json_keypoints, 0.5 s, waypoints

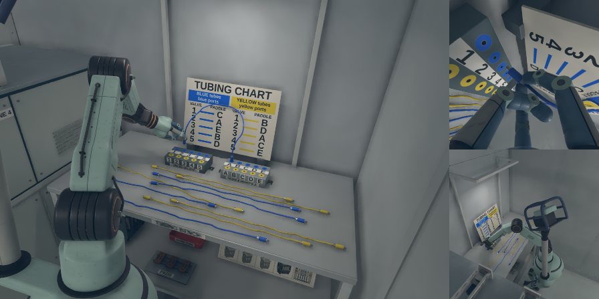R 616 47 112, 50 -65 -58, 32 -48 82, 15, tips 0 28 100, 9 1 143, -9 0 143. Base. Camera -447 -423 712, 84 22 -49, 28 -96 4
{"arm": {"points": [556.1, 124.8, 181.0, 610.6, 55.7, 97.6, 621.8, 38.8, 126.3], "thumb": [0.0, 28.3, 100.5], "index": [9.3, 0.6, 142.7], "middle": [-9.1, 0.4, 142.7]}, "base": [0.0, 0.0, 0.000]}

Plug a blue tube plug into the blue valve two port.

{"arm": {"points": [557.3, 125.1, 166.7, 612.2, 54.7, 84.8, 622.4, 38.2, 112.8], "thumb": [0.0, 28.2, 100.5], "index": [-7.8, 0.0, 133.6], "middle": [8.5, -1.4, 132.4]}, "base": [-0.1, 0.1, 0.000]}
